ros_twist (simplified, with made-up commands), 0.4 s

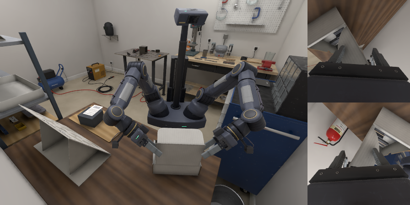R 608 -130 170, 16 78 -61, -81 -25 -53, 78. L 598 67 169, 23 -75 -62, 83 -17 53, 79. Base. Camera 986 -113 640, -84 -7 -53, -9 100 1

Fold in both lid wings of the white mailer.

right_twist: {linear: {x: -0.021, y: 0.001, z: 0.004}, angular: {x: -0.01, y: -0.07, z: 0.06}}
right_gripper: {position: 0.060}
left_twist: {linear: {x: -0.020, y: -0.007, z: 0.006}, angular: {x: 0.01, y: -0.06, z: -0.05}}
left_gripper: {position: 0.060}
cmd_vel: {linear: {x: 0.000, y: 0.000}, angular: {z: 0.000}}
